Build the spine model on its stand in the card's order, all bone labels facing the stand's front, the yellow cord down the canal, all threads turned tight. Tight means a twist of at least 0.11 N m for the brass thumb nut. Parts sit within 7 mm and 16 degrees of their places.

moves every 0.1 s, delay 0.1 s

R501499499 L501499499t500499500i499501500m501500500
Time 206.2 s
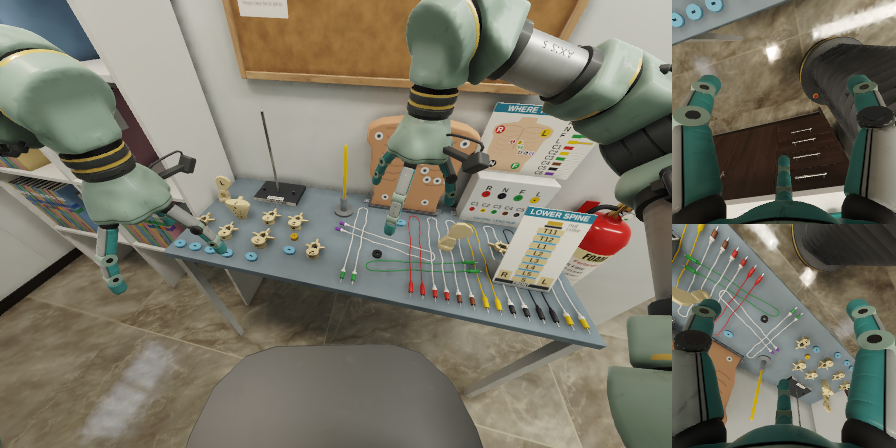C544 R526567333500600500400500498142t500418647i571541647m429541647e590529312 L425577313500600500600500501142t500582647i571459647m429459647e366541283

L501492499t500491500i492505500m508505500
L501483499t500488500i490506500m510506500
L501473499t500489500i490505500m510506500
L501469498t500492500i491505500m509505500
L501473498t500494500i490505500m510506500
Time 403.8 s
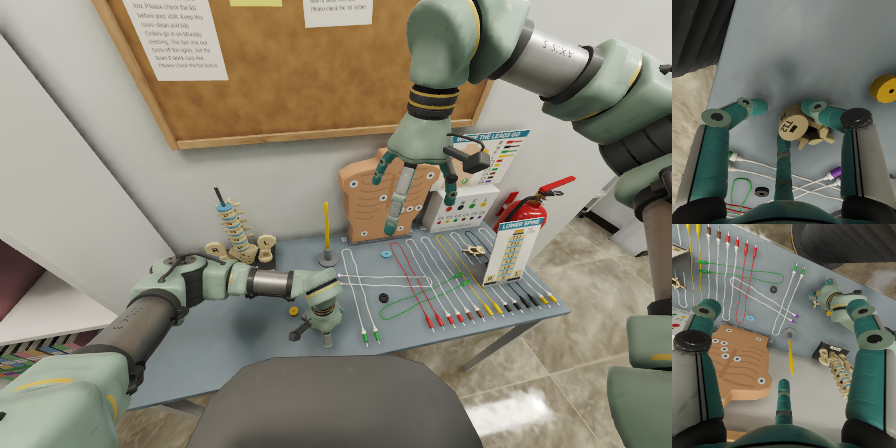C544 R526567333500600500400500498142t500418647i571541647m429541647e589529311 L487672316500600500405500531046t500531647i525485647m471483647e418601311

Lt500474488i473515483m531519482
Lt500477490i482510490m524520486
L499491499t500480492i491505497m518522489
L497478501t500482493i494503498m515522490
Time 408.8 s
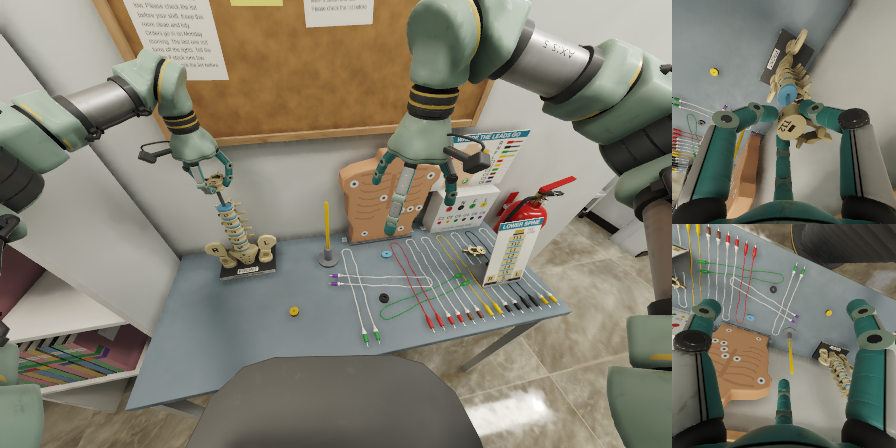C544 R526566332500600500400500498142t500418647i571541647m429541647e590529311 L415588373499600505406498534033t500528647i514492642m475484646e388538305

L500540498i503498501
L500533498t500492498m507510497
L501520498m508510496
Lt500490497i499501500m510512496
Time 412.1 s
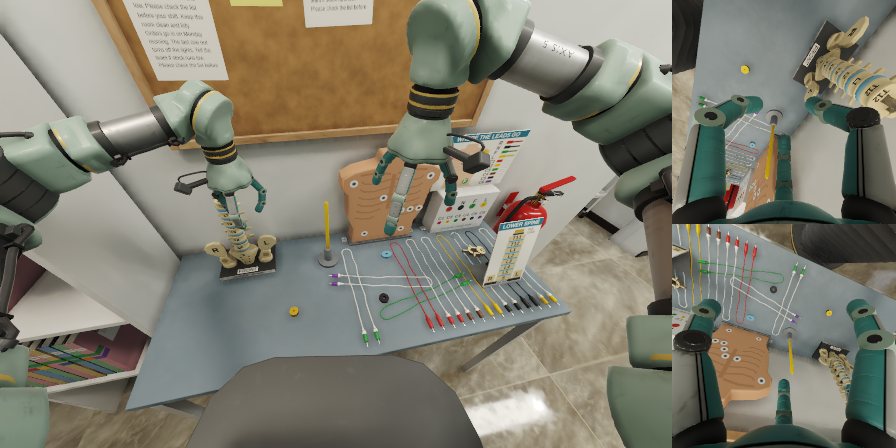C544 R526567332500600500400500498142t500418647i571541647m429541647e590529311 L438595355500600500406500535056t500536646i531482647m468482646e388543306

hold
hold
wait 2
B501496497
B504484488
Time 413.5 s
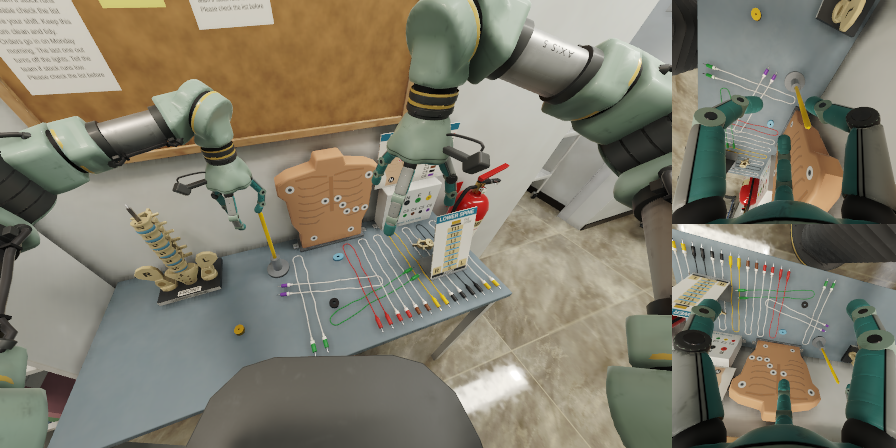C544 R525567332499600500400499498142t500418647i571541647m429541647e584529310 L436594354498600500406499535056t500536646i531482647m468482646e381543304

B514462467
B516455462
B516456463
L509497500 B513466472
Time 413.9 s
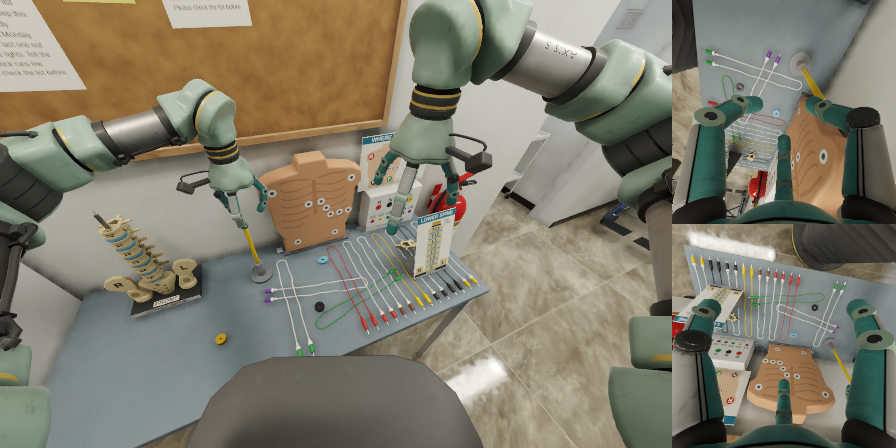C544 R529566333501600500400501499142t500418647i571541647m429541647e596530312 L441596356501600500406501535056t500536646i531482647m468482646e394543308

B507483486
hold
hold
hold
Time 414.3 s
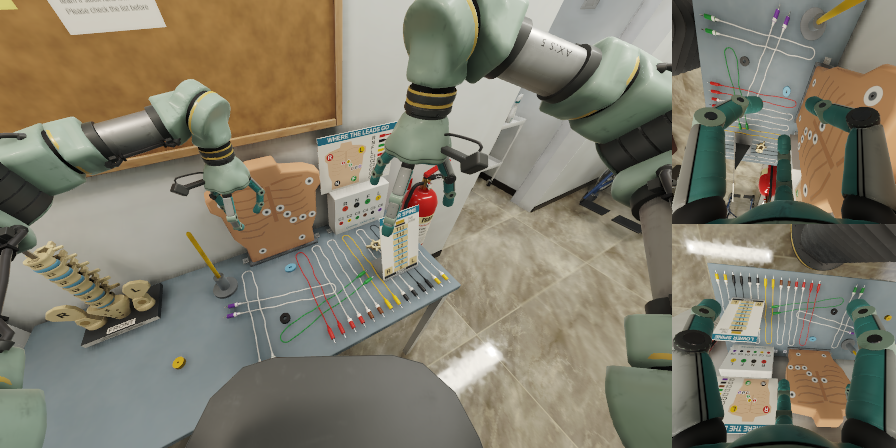C544 R523567331499600500400499498142t500418647i571541647m429541647e582528310 L435595353498600500406499535056t500536646i531482647m468482646e380543302

hold
hold
hold
hold
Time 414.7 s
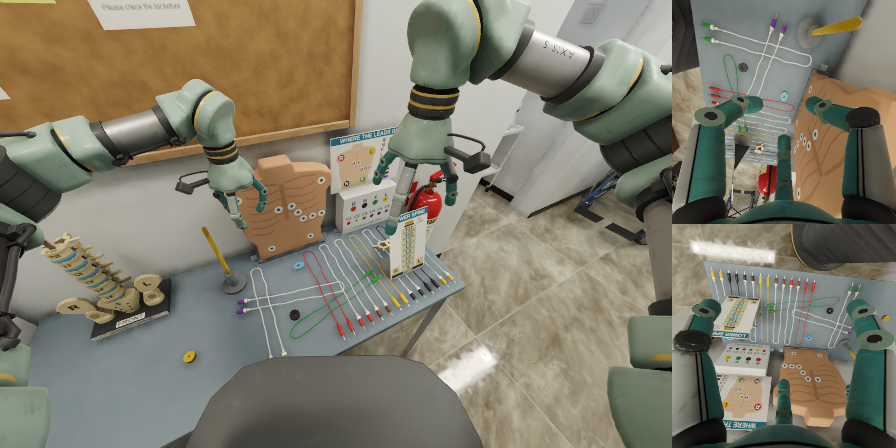C544 R528567333500600500400500499142t500418647i571541647m429541647e592529311 L440595356500600500406500535056t500536646i531482647m468482646e390543307

hold
hold
hold
hold
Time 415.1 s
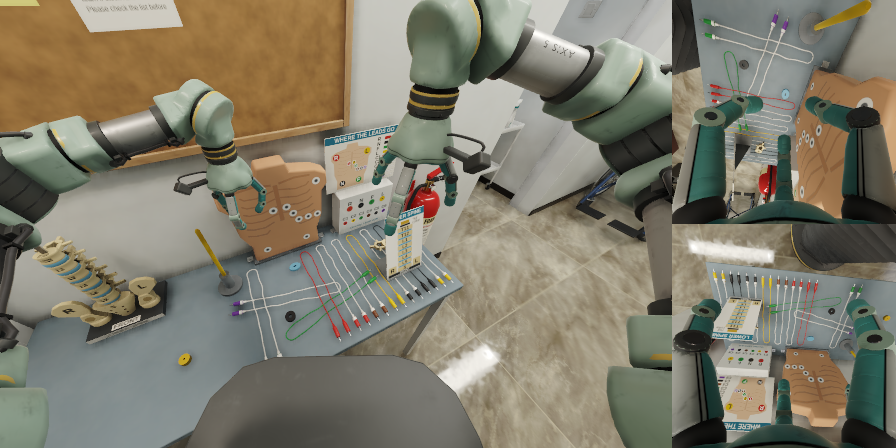C544 R526566332500600500400500498142t500418647i571541647m429541647e589529311 L438595355500600500406500535056t500536646i531482647m468482646e387543306

hold
hold
L506509501t500506500i505497500m496497500
L508522503500499500500
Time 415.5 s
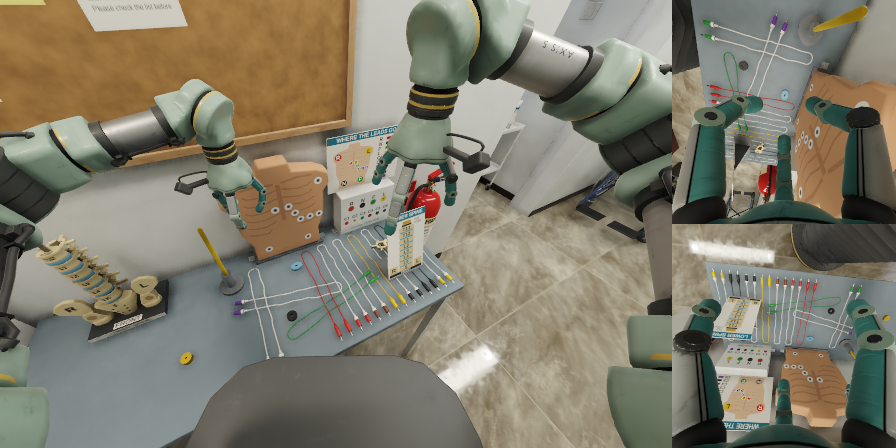C544 R526567333500600500400500499142t500418647i571541647m429541647e590529311 L438595355500600500406500535056t500536646i531482647m468482646e388543306

L514540506500496500500
L518554510500493500500
L523564513500490500500
L525569514501488500500
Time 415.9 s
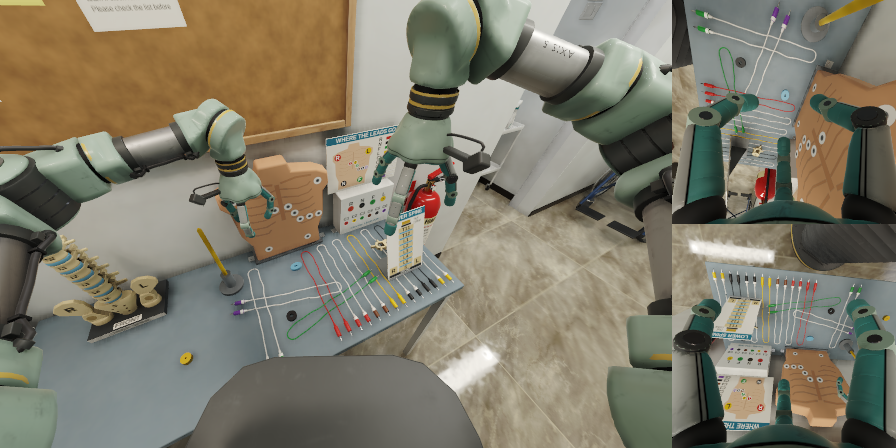C544 R526566332500600500400500498142t500418647i571541647m429541647e590529311 L442605357500600500405500532066t500542646i536480647m465479646e391550309

L526570514501486500500
L526571513501485500500
L525571513501484500500
L525571513500485500500
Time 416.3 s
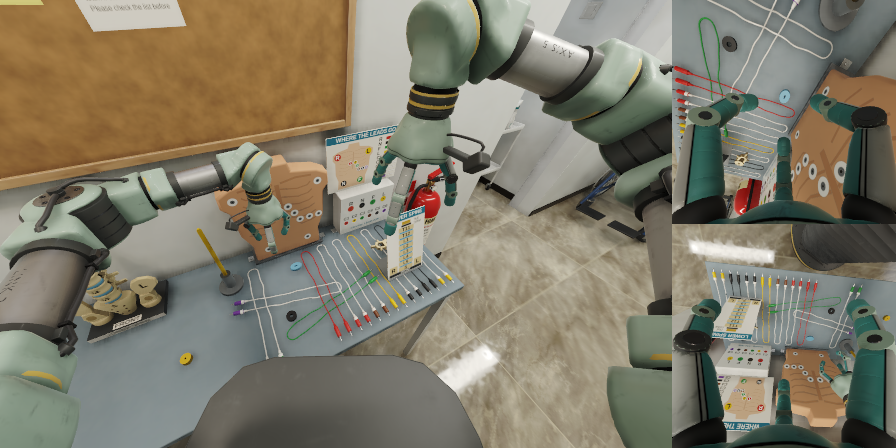C544 R526567332500600500400500498142t500418647i571541647m429541647e590529311 L449627362500600500402500518067t500542646i536480647m464479646e398564314

L525570513501487500500
L524567513501489500500
L521558511
L516546508501495500500
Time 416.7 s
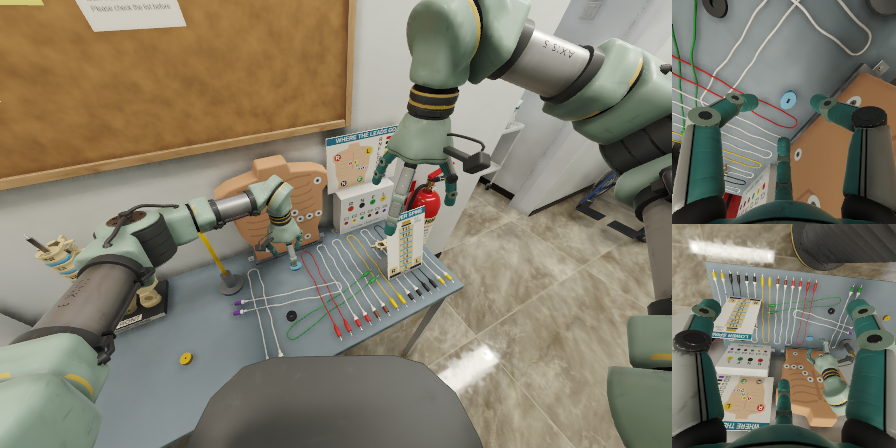C544 R526566332500600500400500498142t500418647i571541647m429541647e590529311 L457650367500600499400500503067t500542646i536480647m464479646e409579316

L510528504
L505514501
hold
hold
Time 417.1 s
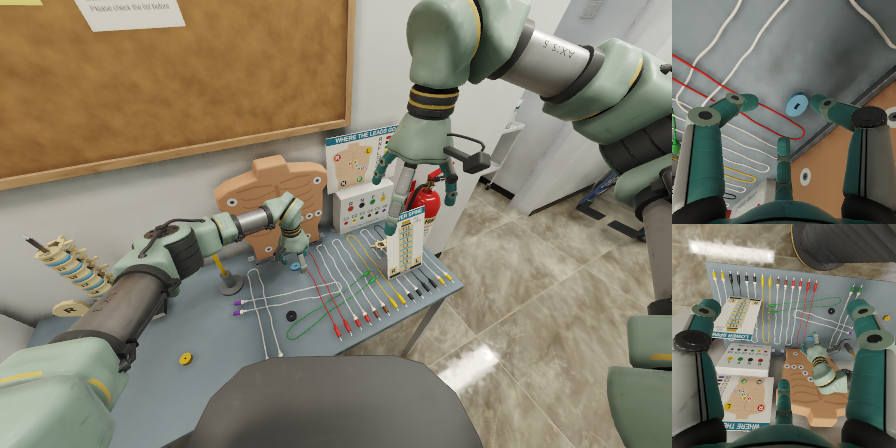C544 R526567332500600500400500498142t500418647i571541647m429541647e589529311 L462662369500600500400500499067t500542646i536480647m464479646e417587316

hold
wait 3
L499497498
hold
hold
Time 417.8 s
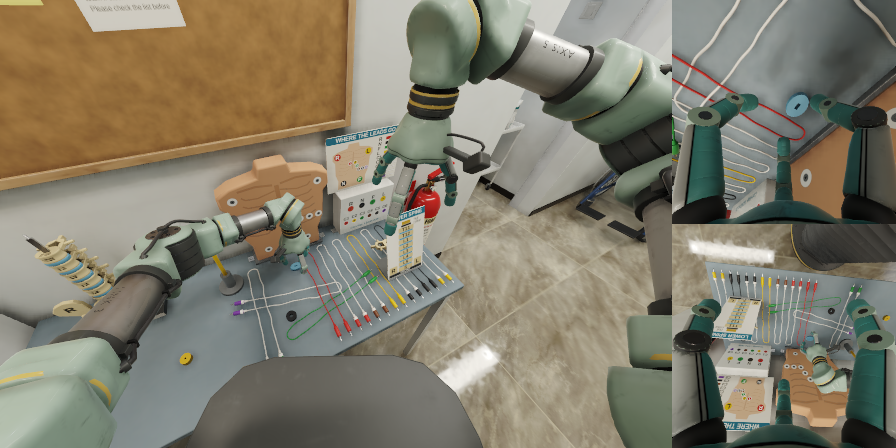C544 R526567332500600500400500498142t500418647i571541647m429541647e590529311 L462663369500600500400500499067t500542646i536480647m464479646e417587316

L499498499
hold
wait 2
L498512499
L496525499500501500500
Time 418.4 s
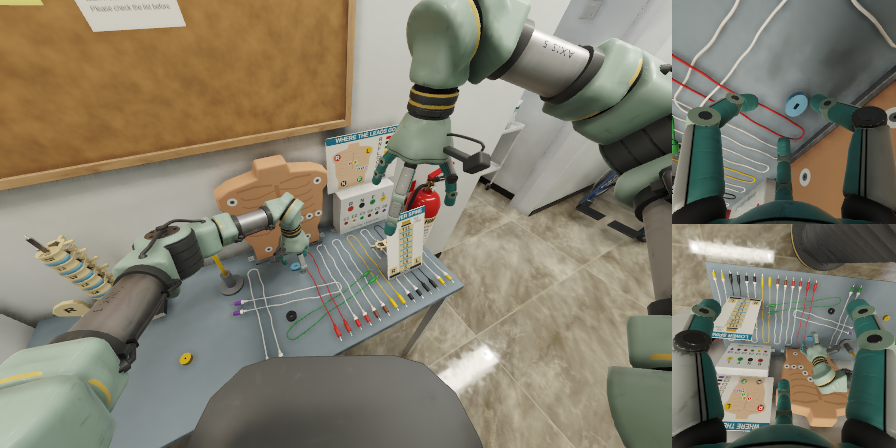C544 R526567332500600500400500498142t500418647i571541647m429541647e590529311 L461662369500600500400500499067t500542646i536480647m464479646e417587316

L496532499
L498529499
L499518499
hold
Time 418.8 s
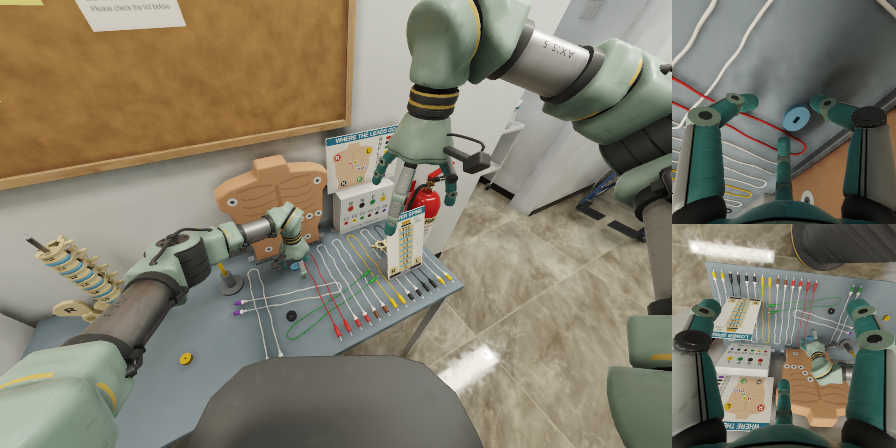C544 R526567332500600500400500498142t500418647i571541647m429541647e590529311 L461672369500600500400500499067t500542646i536480647m464479646e419591315

hold
hold
hold
hold
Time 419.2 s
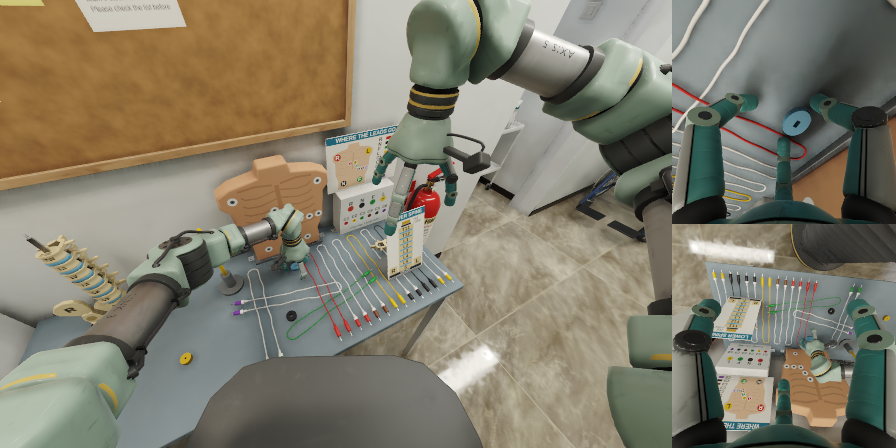C544 R526566332500600500400500498142t500418647i571541647m429541647e590529311 L460673370500600500400500499067t500542646i536479646m465479646e420593315

Lm499500501
hold
hold
Li500499500
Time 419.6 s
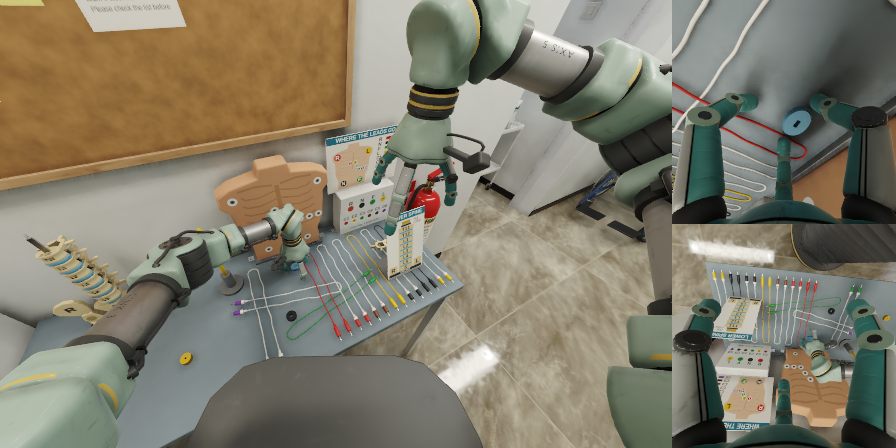C544 R526567332500600500400500498142t500418647i571541647m429541647e590529311 L461673370500600500400500500066t500542646i536480646m465479646e420593315

Lm498500500
hold
Lt500494500i494503500m504503500
Lt500490500i492505500m504502500
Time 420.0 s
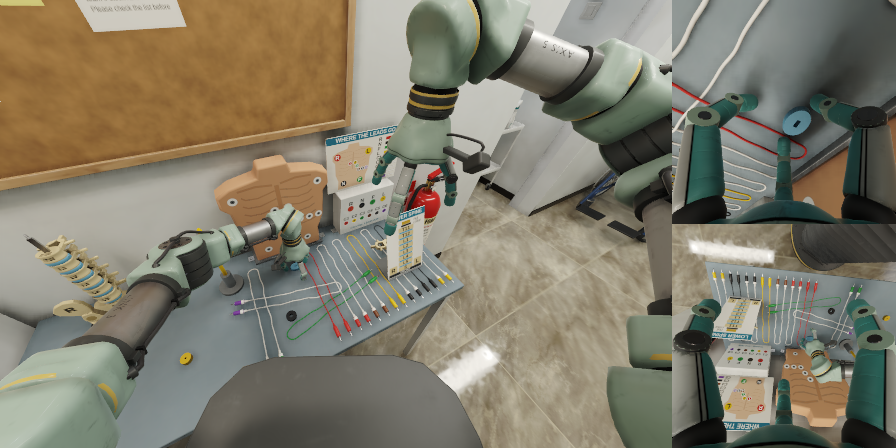C544 R526567332500600500400500498142t500418647i571541647m429541647e590529311 L461673370500600500400500500066t500542646i536479646m465480646e420593315

Lt500496500i496502500m504502500
Lt500496500i496502500m504502500
Lt500497500i497502500m504502500
Lm504502500
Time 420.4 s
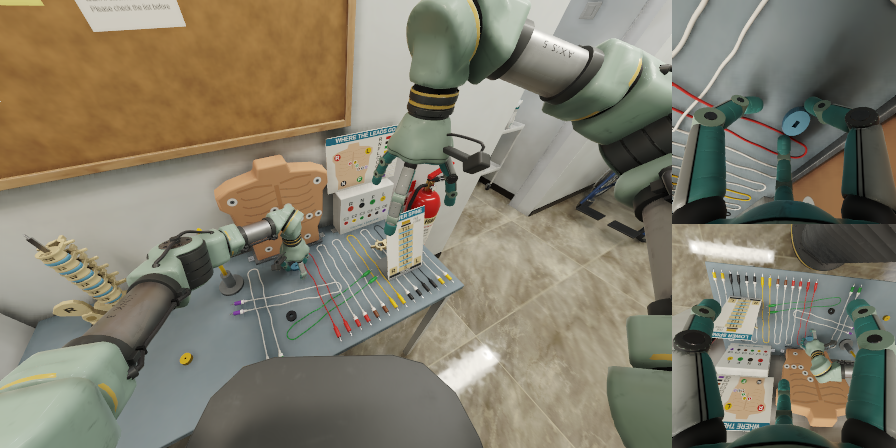C544 R526567332500600500400500498142t500418647i571541647m429541647e590529311 L461673370500600500400500500055t500534646i530483646m468482646e420593315

Lm504502500
Lt500494499i492504498m508505498
Lt500487496i484509494m518510494
Lt500483494i481511492m521512492
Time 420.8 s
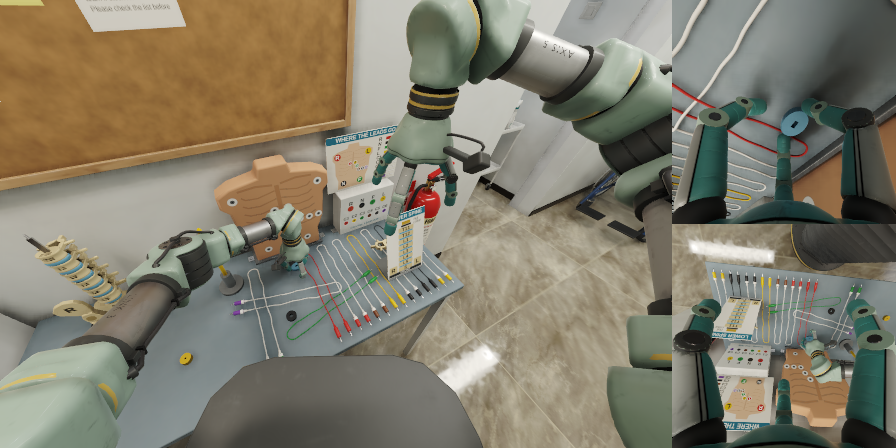C544 R526567332500600500400500498142t500418647i571541647m429541647e590529311 L461673370500600500400500500046t500531646i525486645m471483646e420593315

L499494497t500487496i489507496m516511494
L498481496t500491498i500500501m509510497
L494463494t500493498i506496504m504510498
L485445488t500494499i508495504m502509499
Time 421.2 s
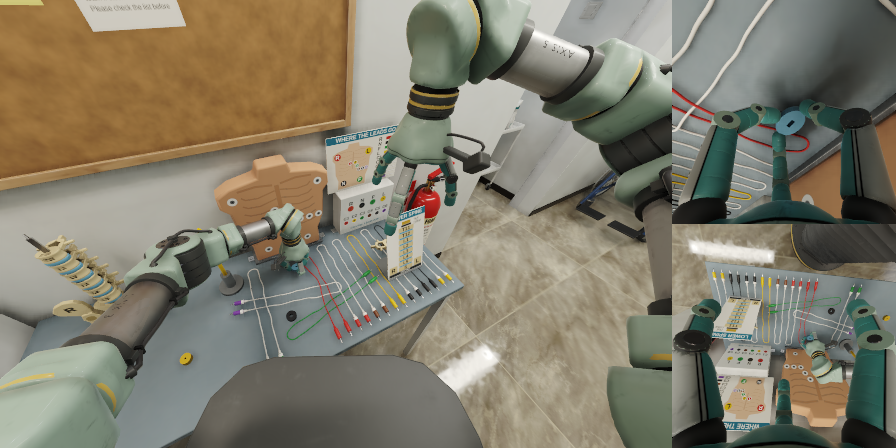C544 R526567332500600500400500498142t500418647i571541647m429541647e590529311 L460671369500600500400500499033t500529646i513493641m478479645e419592315

L476432481t500495499i507496503m501508500
L469425475t500496499i506497502m500507500
L466422472499501499500t500496499
L465421471t500497499i503498501m501505499
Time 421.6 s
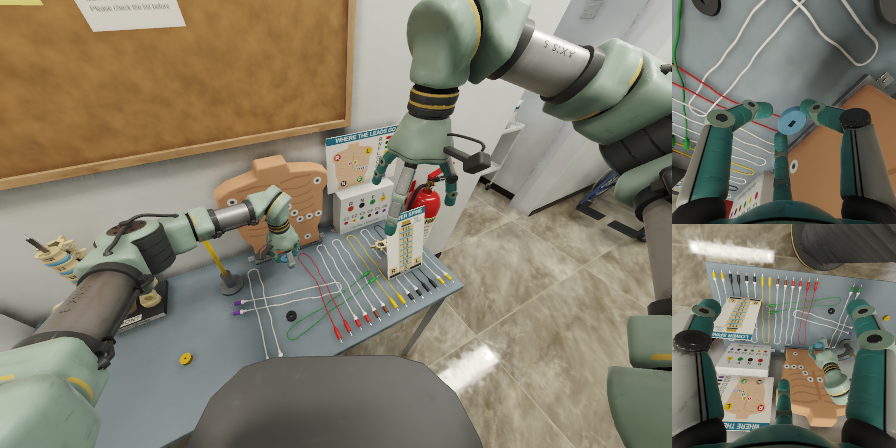C544 R526567332500600500400500498142t500418647i571541647m429541647e590529311 L453650364500600501400500499041t500530647i521488645m474481647e406581314

L465421470t500498500i503498501m502504499
L465421471499501500500m502504499
L464422471499502500500m502504499
L461424471
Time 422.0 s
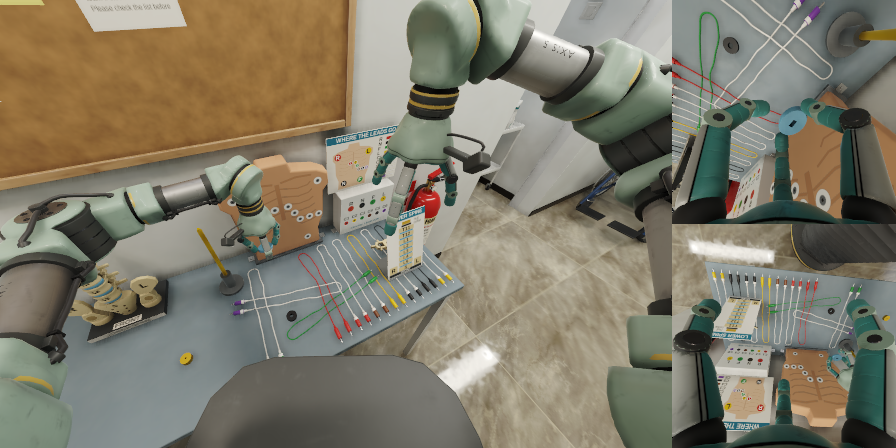C544 R526567332500600500400500498142t500418647i571541647m429541647e590529311 L442626355500600500400500500044t500531647i524486646m473481647e391567309

L456427471500502500500
L450431471m501503499
L444436472500502500500
L438441473499502500500
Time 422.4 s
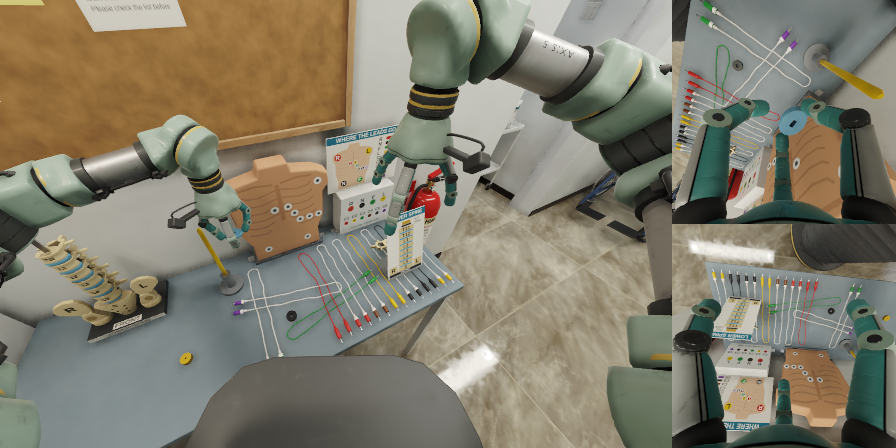C544 R526567332500600500400500498142t500418647i571541647m429541647e590529311 L428604347500600501400500502045t500530647i524486646m472481647e378553300

L433447475i501500500
L428454476499502500500t500498499
L425460478
L422466479
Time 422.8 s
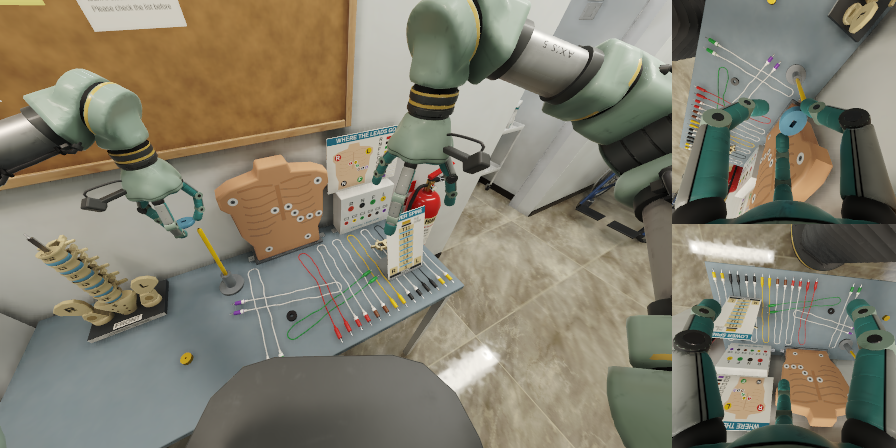C544 R526567333500600500400500498142t500418647i571541647m429541647e590529311 L407588339501600500400501505045t500530647i525486646m472481647e367543285

L420471480500501501500
L418475481500501501500
L417479482500502501500m502503500
L416483483
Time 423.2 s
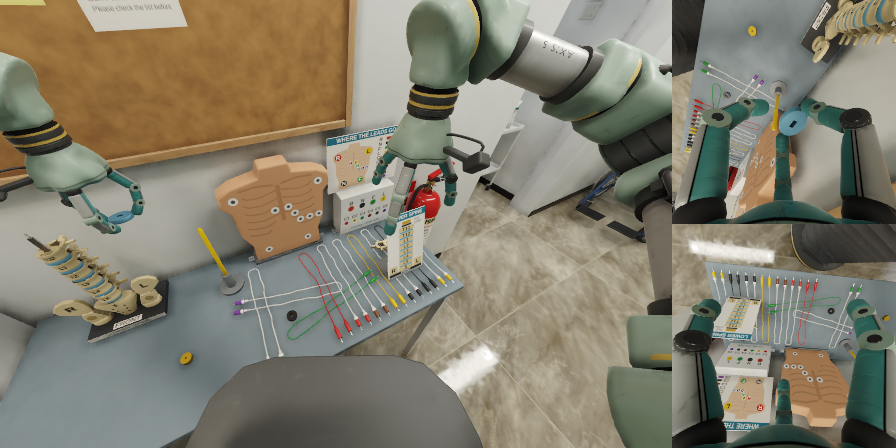C544 R526566333500600500400500498142t500418647i571541647m429541647e590529312 L381579334501600500400501506046t500530647i525486646m472481647e359540271

L417487484
L419490485
L425493487
L433495489
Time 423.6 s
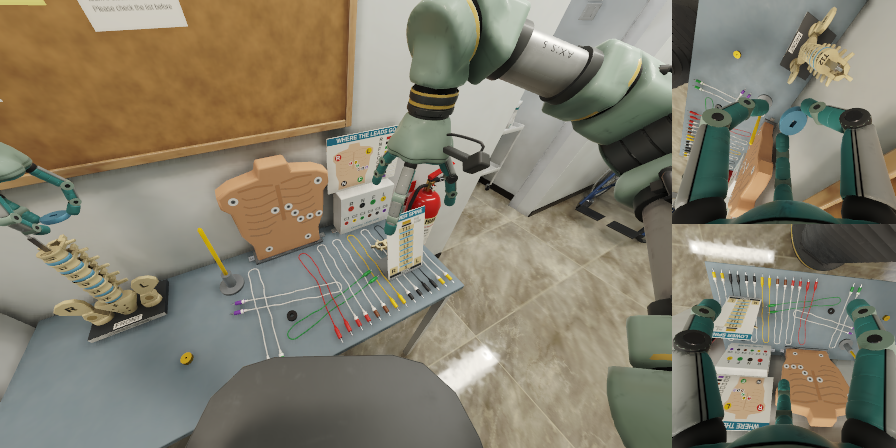C544 R527567333500600500400500498142t500418647i571541647m429541647e590529312 L355575329501600500400501507046t500530647i525486646m472481647e356538262

L447496491
L467497494
L484497497
L496497498500501501500
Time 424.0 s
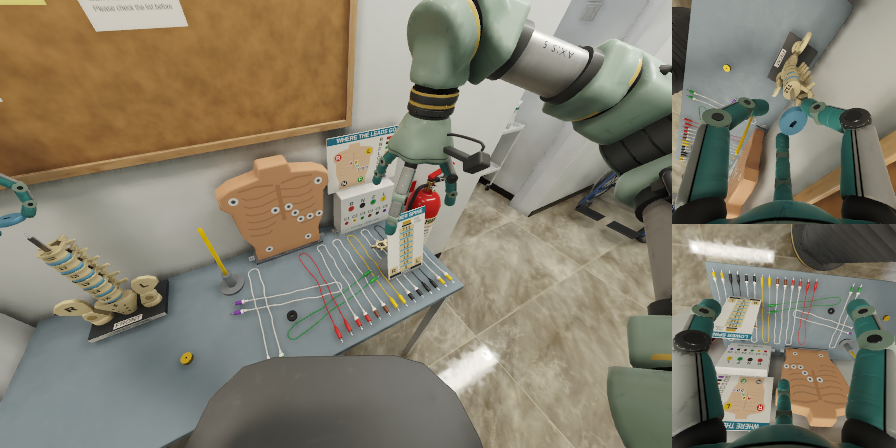C544 R527567333500600500400500498142t500418647i571541647m429541647e591529311 L339575327501600500400501507046t500530647i525486646m472481647e356537262

hold
L501498499
hold
hold
L502511499
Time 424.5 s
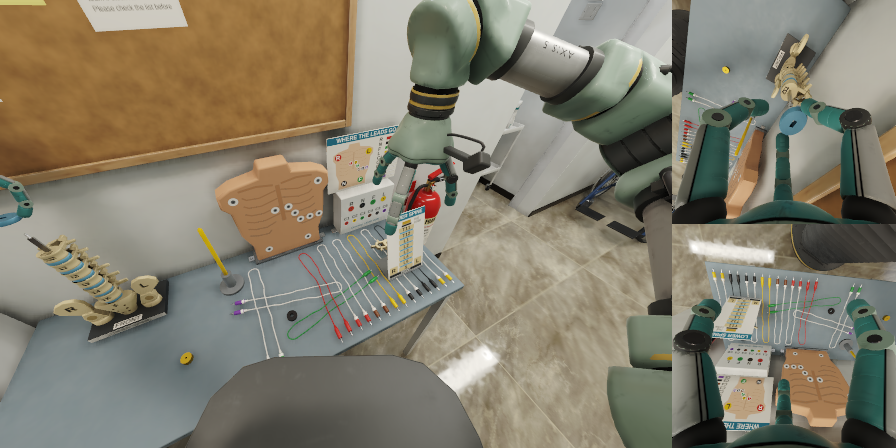C544 R527567333500600500400500498142t500418647i571541647m429541647e590529311 L338574327501600500400501508046t500530647i525486646m472481647e356537262

L503522498500501501500
L503527498
L502524498501501500500
L501520498
